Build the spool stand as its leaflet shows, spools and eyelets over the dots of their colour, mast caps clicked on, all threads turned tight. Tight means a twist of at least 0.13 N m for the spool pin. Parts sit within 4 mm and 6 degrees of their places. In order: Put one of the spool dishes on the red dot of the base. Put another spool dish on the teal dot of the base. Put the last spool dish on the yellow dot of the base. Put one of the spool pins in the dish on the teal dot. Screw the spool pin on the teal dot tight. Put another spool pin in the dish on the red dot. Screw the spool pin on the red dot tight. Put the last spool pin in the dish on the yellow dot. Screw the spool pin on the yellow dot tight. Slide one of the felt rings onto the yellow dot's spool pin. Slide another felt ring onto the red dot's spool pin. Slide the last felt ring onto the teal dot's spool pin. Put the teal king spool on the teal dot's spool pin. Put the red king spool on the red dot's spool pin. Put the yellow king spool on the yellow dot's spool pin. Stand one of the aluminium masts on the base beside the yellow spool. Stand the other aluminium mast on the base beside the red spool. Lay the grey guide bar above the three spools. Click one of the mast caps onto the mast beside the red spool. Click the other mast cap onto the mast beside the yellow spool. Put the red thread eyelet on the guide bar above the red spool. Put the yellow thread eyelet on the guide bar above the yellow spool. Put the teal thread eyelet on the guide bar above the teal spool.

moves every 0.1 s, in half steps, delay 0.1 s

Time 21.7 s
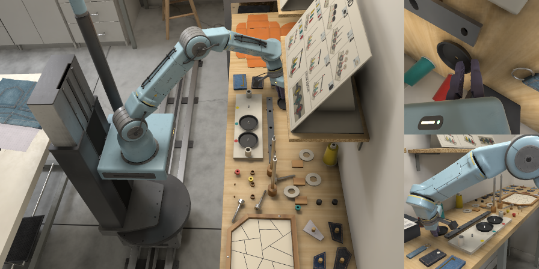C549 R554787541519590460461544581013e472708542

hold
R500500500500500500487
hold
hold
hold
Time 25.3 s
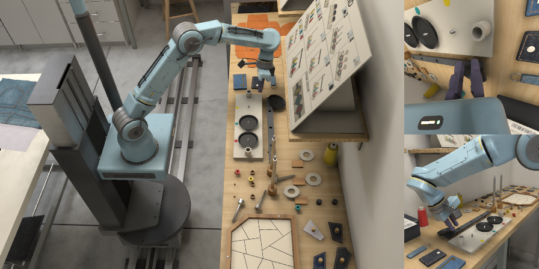C549 R533774541479590461494539592014e466702542

R566516506503470514500
R551512503502482508500
R531506501501490506500
R514502500
hold
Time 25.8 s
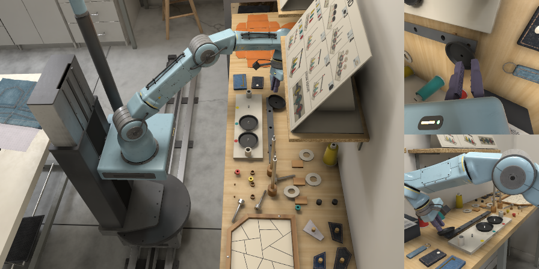C549 R546777543478588458471535589014e479718543

hold
R499510502
R501522503500498500500
R502524501
R501522498500498500500
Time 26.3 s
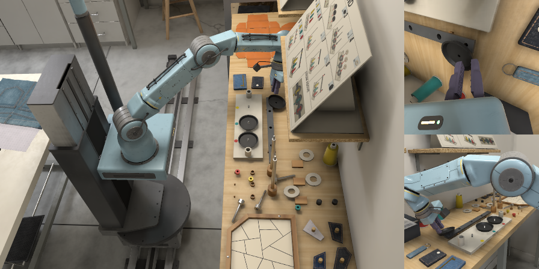C549 R546781543478588458470535589014e480719543

R499518494
R499512494
R499504494
hold
hold
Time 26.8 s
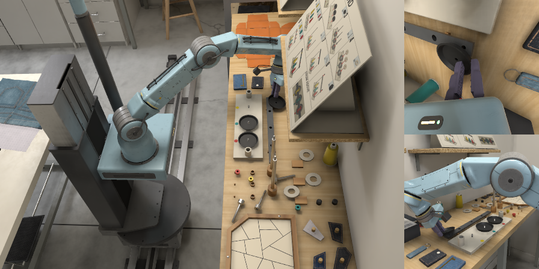C549 R546784542478588458469535589014e480719543

R500500500501500498486
hold
hold
hold
hold
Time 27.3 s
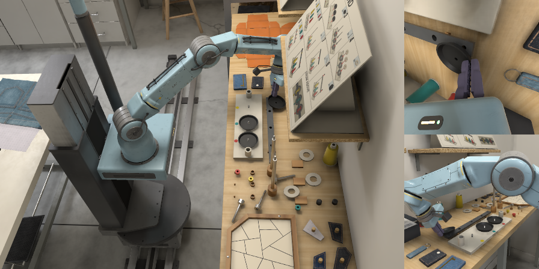C549 R546784542479588458470535589003e480719543

hold
R500498500
R500488500
R500480500
R500484500
hold
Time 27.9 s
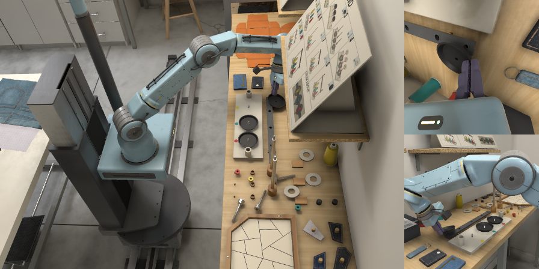C549 R546782542479589459470534589002e480718543

hold
R494490498498506499500
R483482496497518493500
R461478490496538485500
R441478484493560478500
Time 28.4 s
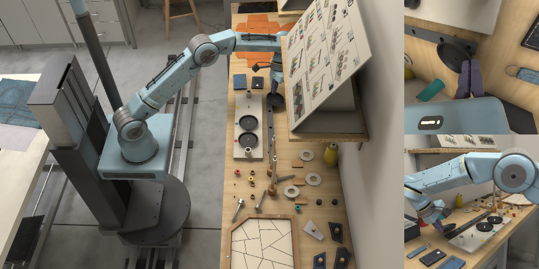C549 R545779541478589459476536590002e478716543

R428484481488574475500
R427492480483578474500
R439500483483564482500
R456506487488546489500
R477512494493524496500
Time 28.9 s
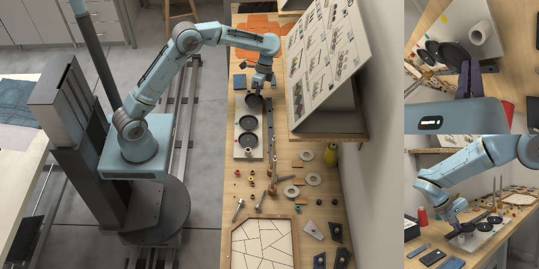C549 R527776537474589463540545580002e465701543

R491512499497508498500
hold
hold
hold
R500508500502500501500
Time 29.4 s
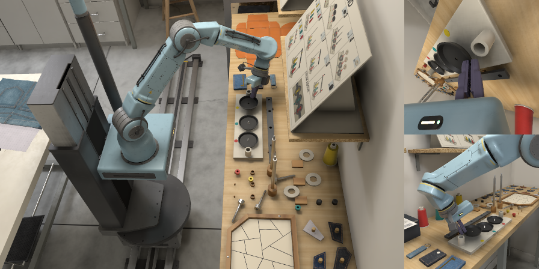C549 R524778536472589463550546574002e464700543

R500516500503500499500
R503518499
R502516501
R500514500
R500512500
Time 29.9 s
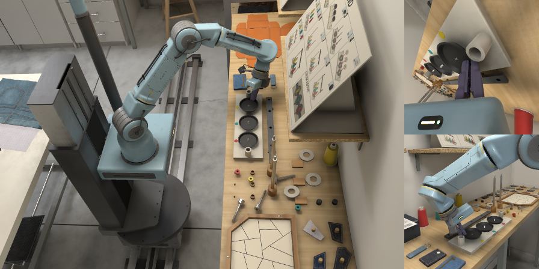C549 R524782536472589464550545574002e465701543

R500508500
hold
hold
hold
R500500500500500500510
R500500500500500500507
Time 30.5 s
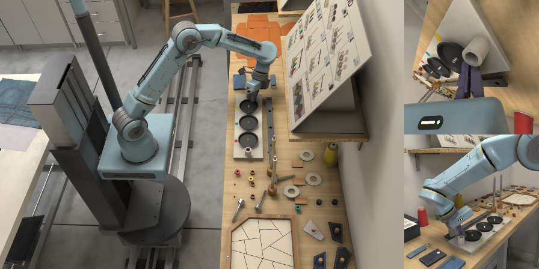C549 R524783536472589464550545574002e465702544

hold
hold
R502494501
R506484506
R503470499501496498503
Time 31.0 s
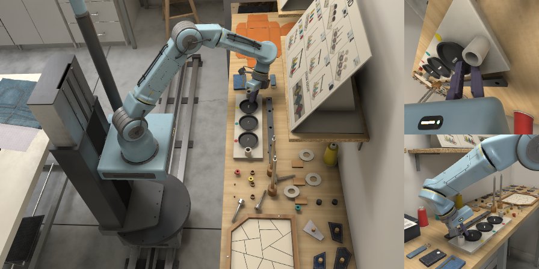C549 R524783536472589464550545574013e465702544

R495458482502490497500
R484456456502478494500
R476468428501462488500
R469478409503454485500
R468484404506454484500
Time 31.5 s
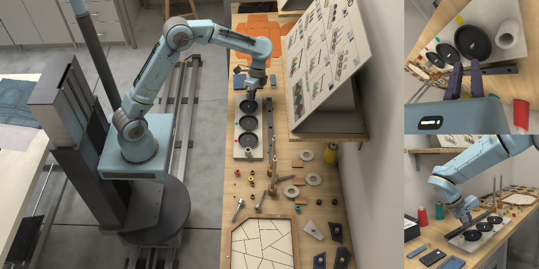C549 R522774527483591461538542582016e457692538

R470490401507454486500
R473492400507456486500
R478494403509460487500
R480498400511462488500
R482500401511464488500
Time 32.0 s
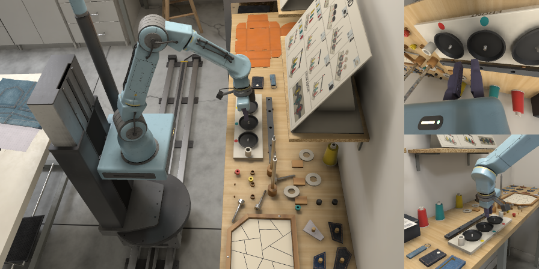C549 R514771501511594467506532594016e439678520

R485500408509468489500
R487500412508470491500
R490502418510472492500
R491502424509476494500
R489502427509476494500
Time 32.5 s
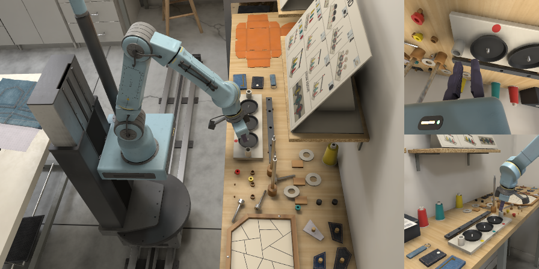C549 R510771476528595483479523595016e432675504

R489504430509476494500
R490504428509476497500
R491506427509472497500
R489508420511470495500
R485510415512466496500
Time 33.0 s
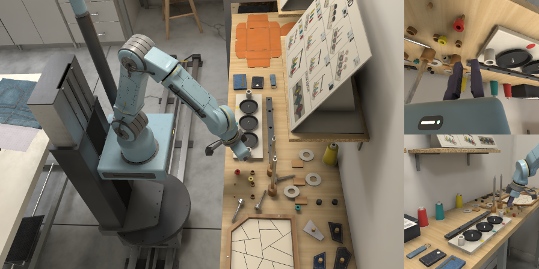C549 R507772456534594499459516590016e432676490

R485512411513462499500
R486514406514460500500
R484516405513458502500
R483518407513458502500
R484520412512458503500
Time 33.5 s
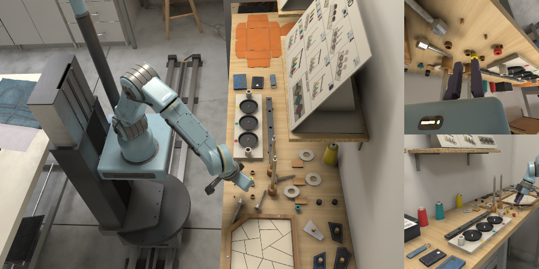C549 R503776432531592522430506571016e435685466

R487518426509462504500
R492512451506474502500
R495506475504486501500
R497504491502494501500
hold
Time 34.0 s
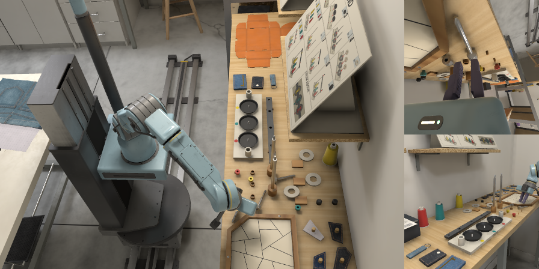C549 R500779415521590538413500549016e438698449

hold
hold
R495510504498496499500
R490520508498492499500
R494530506
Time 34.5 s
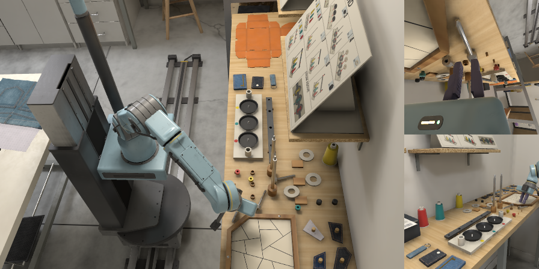C549 R499780415520591537412500547016e438698448

R502534501
R506528499
R504518498
R503510499
hold
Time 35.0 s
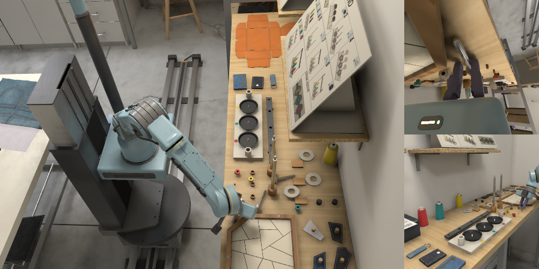C549 R499788415519591538411500545016e439700446

R500500500500500500484
hold
hold
hold
hold
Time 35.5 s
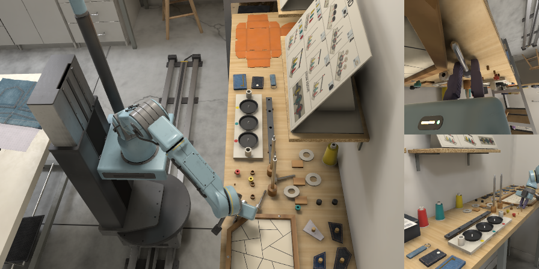C549 R499788415519591538411500545016e439701446

hold
hold
hold
hold
R500494500
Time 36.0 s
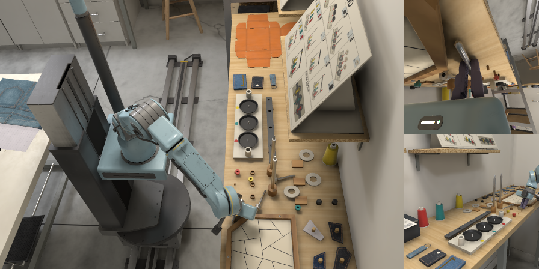C549 R499788415519591538411500545007e439701446

R500486500
R500482500
R500484500
hold
R500496500
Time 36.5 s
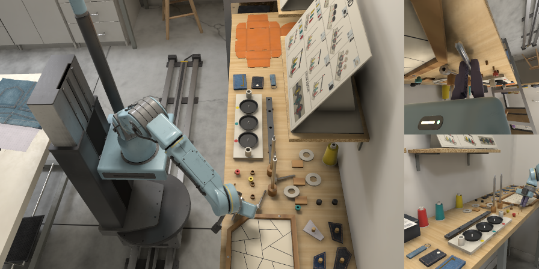C549 R499785415519591538411500545007e439699447

hold
hold
R501494510493502503500
R496488524488506507500
R492482545478510512500
R489480560470514516500
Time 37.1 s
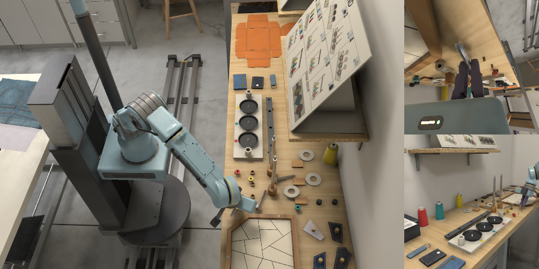C549 R499783419517593531412500548007e439696451

R488476572467516521500
R486478570467518524500
R487476573466520525500
R488476576465520527500
R489474577466520530500
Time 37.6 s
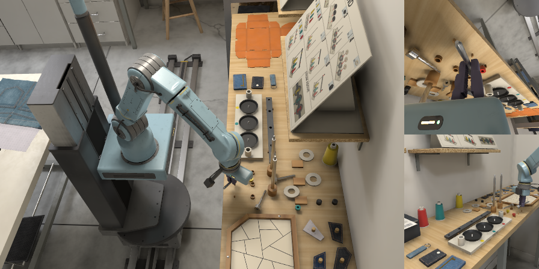C549 R495777438499600499422500562007e439683477

R491472578466522533500
R493470582467524535500
R495470583467524538500
R499472584468524541500
R505472585468522541500e559526559
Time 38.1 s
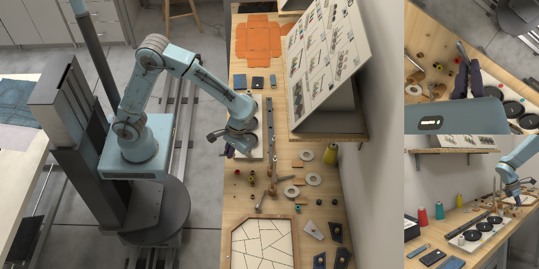C549 R493769460465590473437499577007e444680496

R515480585470512540500
R524490586474502538500
R532500582477492535500
R536504579477484530500
R541508576478480526500
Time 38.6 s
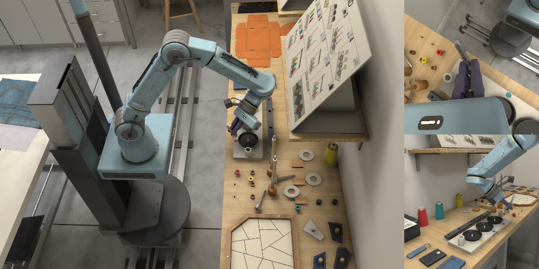C549 R499765483438563453439499579007e459689512

R545512573479476524500
R549518571477472523500
R550518569479468520500
R543516555483472515500
R531514540486478510500
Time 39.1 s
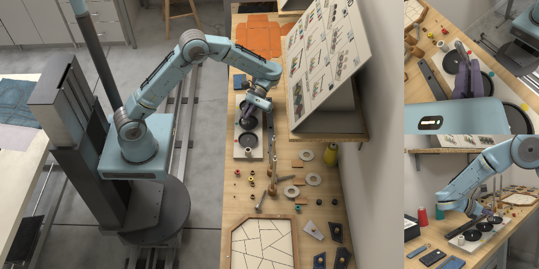C549 R512769502443539428421499561007e472703531

R517514521492488504500
R507512507
R501508498
hold
hold
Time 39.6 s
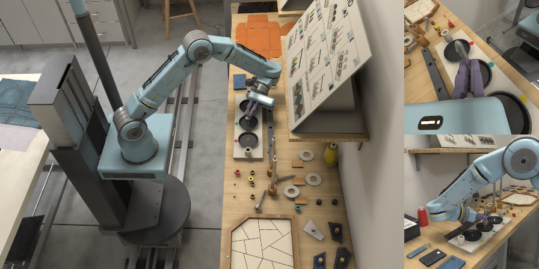C549 R515772506448533422417500555007e474709538

hold
R501504498502500501500
R503510499
R503514499501500503500
R500514500
R498514499
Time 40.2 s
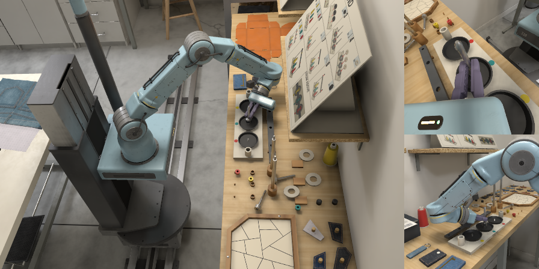C549 R515774506447533422417498555007e475710538

R500512500
hold
hold
R501504498502500501515
hold
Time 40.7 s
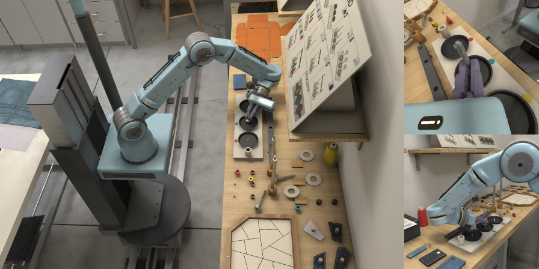C549 R515776506447533422417498556007e476711538

hold
hold
R501500498504496498500
R501498498510490492500
R498496499522478488500
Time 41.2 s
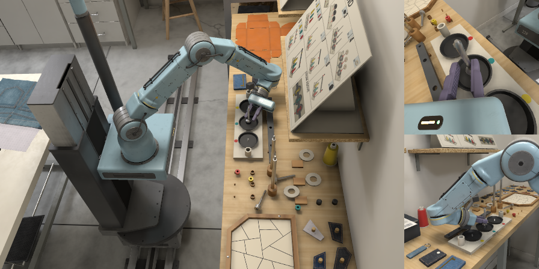C549 R515776506449535422416498554022e476710537

R496492499536464483500
R494492501547456481500
R497494501556452482500
R500496500559450487500
R501494498560448492500
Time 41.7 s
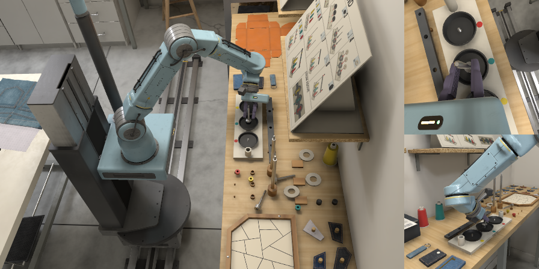C549 R514775506484571431402497519022e461692524

R503494499560448497500
R501492498561448502500
R501492498559450508500
R504494498556452513500
R504494498546460514500
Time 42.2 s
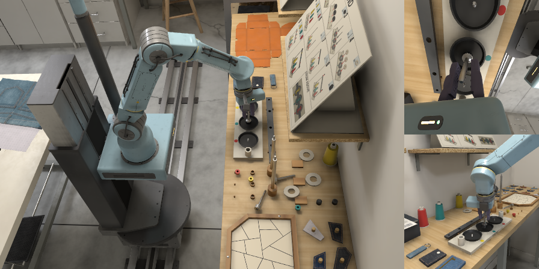C549 R514773506505597478405498470022e445680505

R502496497534472511500
R501500498519484508500
R503500499509492504500
hold
hold
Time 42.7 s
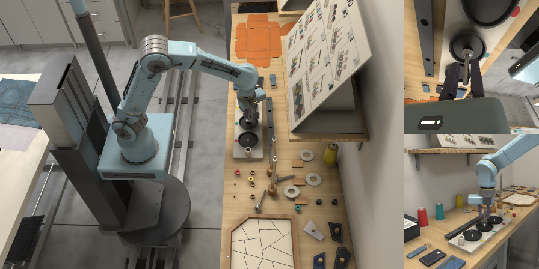C549 R515772506500600500412500452022e444680496

hold
R503504502
R507508504497500501478
hold
R502502501500500500500
hold
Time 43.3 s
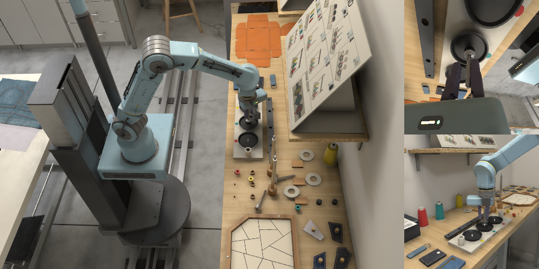C549 R516773506499600499412499452014e446681496

hold
hold
R498500499500506500500
R500500500500534500500
R500500500500564500500
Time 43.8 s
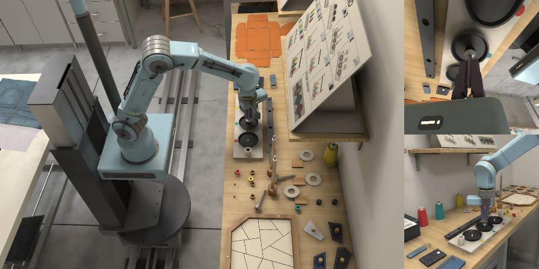C549 R516773506500600500411500454007e446681496

R499500502500588500500
R499500502500600500500
R501500503500606500500
R501500503500606500500
R501500503500606500500
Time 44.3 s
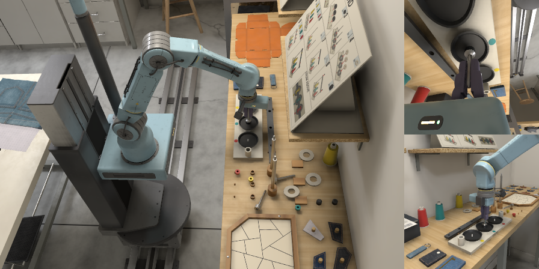C549 R516773507499600500405499532007e446681501

R502500501500608500500
R502500501500606500500
R502500501500606500500
R503500502500608500500
R503500499500606500500
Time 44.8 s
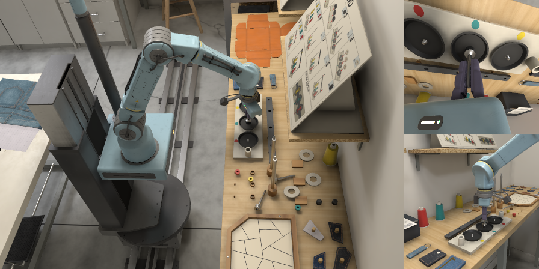C549 R517773507499600500477500597007e446681507

R503500499498606499500
R503500499498610499500
R503500499498612499500
R504500498498612499500
R502500497498610499500
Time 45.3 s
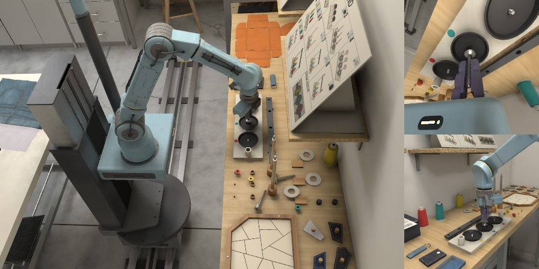C549 R517773507499600500572501570007e447681512

R502500497498612499500
R501500498498612499500
R499500497500612500500
R499500497500612500500
R499500497500612500500
